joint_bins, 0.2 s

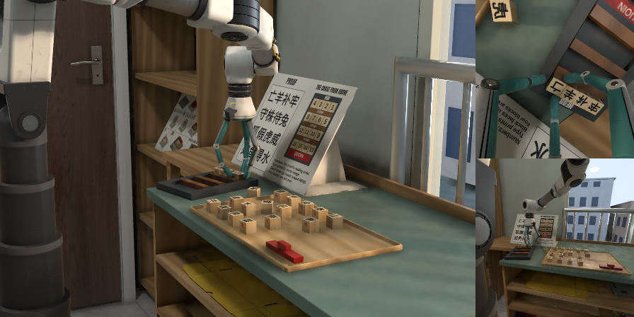R joints 79 4 -107 52 -89 69 131, 589 82 816, 0 0 -100, -16 99 0, 35, tips 0 -23 199, 21 12 199, -21 12 199. Torso joints 435. Base. Camera -399 -1488 1267, 52 83 -22, 85 -53 0

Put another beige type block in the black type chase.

135 133 130 138 130 133 132 57 128 125 128 130 129 128 126 129 128 128 128 128 128
